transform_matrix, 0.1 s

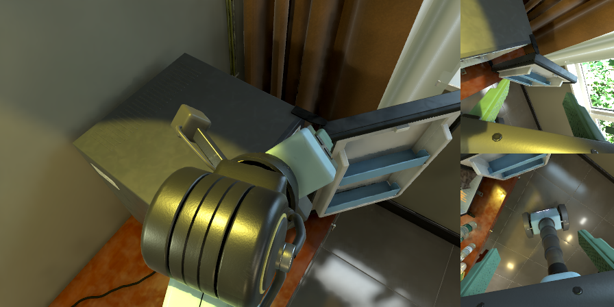R 355 29 1475, 0 0 -100, 0 -100 0, 110. L 377 416 1470, 60 -46 -65, 5 -80 60, 76. Camera 188 505 1785, 55 -4 -83, -17 -98 -6
right matrix: 1.000 0.000 0.001 0.355 0.000 -1.000 -0.001 0.029 0.001 0.001 -1.000 1.475; gripper: 0.110
left matrix: 0.797 0.046 0.602 0.377 0.393 -0.796 -0.461 0.416 0.458 0.604 -0.652 1.470; gripper: 0.076

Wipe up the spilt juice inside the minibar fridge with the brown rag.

right matrix: 1.000 0.000 0.000 0.356 0.000 -1.000 0.000 0.029 0.000 0.000 -1.000 1.475
left matrix: 0.790 0.081 0.608 0.379 0.364 -0.860 -0.357 0.411 0.494 0.503 -0.709 1.461
